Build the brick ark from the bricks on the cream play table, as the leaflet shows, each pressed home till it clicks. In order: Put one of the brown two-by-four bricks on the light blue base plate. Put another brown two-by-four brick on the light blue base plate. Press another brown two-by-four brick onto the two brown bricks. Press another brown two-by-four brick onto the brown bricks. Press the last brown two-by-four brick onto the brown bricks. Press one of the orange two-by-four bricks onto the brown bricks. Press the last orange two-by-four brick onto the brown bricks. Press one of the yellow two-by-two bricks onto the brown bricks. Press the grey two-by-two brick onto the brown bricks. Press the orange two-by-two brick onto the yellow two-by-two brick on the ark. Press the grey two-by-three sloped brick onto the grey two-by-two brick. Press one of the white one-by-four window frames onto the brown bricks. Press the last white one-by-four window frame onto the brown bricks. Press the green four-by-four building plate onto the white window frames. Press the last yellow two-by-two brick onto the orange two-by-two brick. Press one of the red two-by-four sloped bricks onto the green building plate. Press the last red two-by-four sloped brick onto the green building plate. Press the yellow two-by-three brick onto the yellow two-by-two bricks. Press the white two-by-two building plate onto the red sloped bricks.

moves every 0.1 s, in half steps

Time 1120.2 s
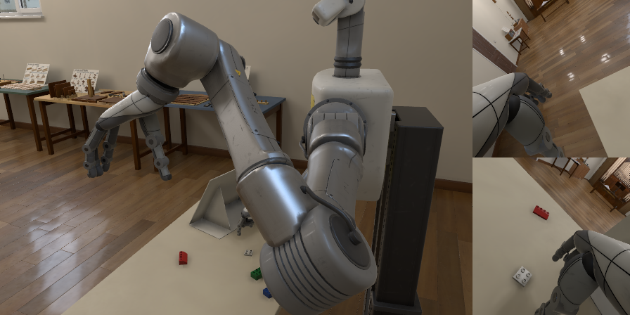C521 R511714597500600500401500511059t510499634i516602636m507547580r489543571e602617627 L454566404500600500597500476104t509510633i525388635m506387635r489387631e521571343

hold
hold
R491498497498508501500
R475498494496518501500
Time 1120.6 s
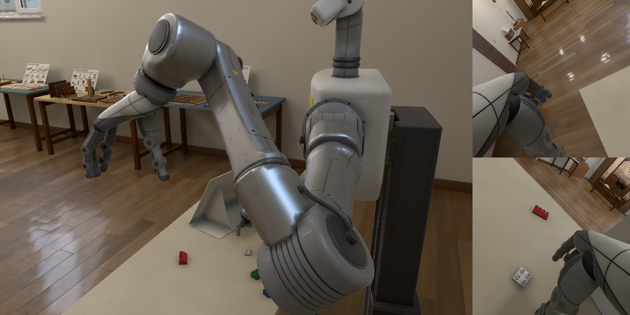C521 R509714596500600499401500514059t510499634i516602636m507547580r489543571e601618627 L453566404500600500597500476104t509510633i525388635m506387635r489387631e521571343

R458498489496526501500
R447500486496532501500
R441500486494536502500
R443498487494536502500e461550466
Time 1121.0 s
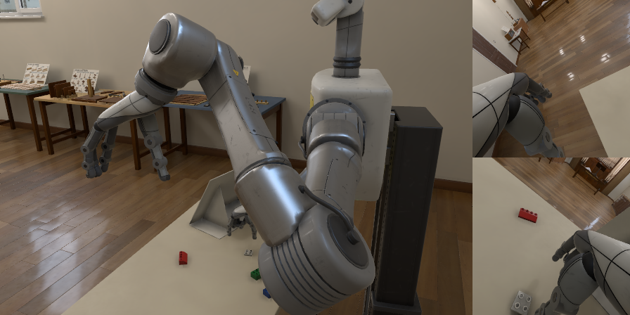C521 R498714594499600495407501535059t510499634i516602636m507547580r489543571e596627621 L453566404500600500597500476104t509510633i525388635m506387635r489387631e521571343

R443498487494536502500e458548463
R444498485495536504500e458550457
R444498485497536503500
R442498485497536503500
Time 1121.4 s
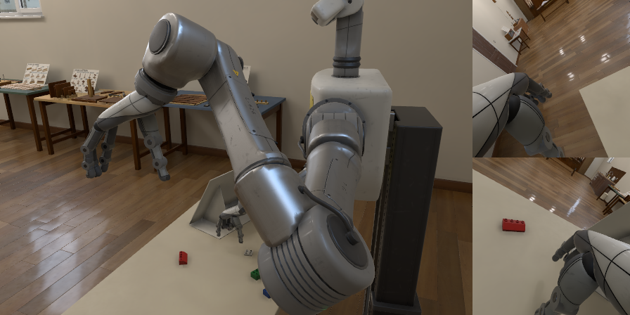C521 R486714591495600492419501559059t510499634i516602636m507547580r489543571e587638613 L453566404500600500597500476104t509510633i525388635m506387635r489387631e521571343

R442498485495536504500
R443500487497536505500
R445500487497536505500
R444498485497536505500e442534446
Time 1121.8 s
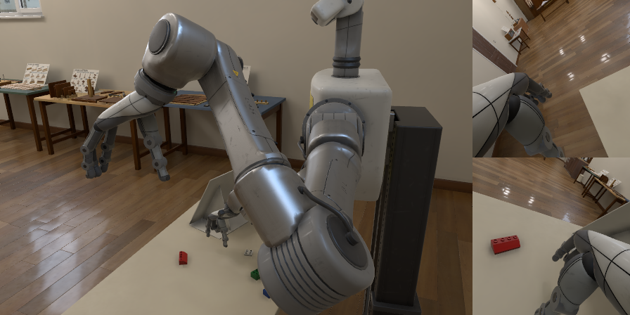C521 R473714587490599490438501578059t510499634i516602636m507547580r489543571e577647601 L453566404500600500597500476104t509510633i525388635m506387635r489387631e521571343

R444500485497536505500e437528445
R442498485498536507500e435526444
R444498485498536507500
R444500485498536507500
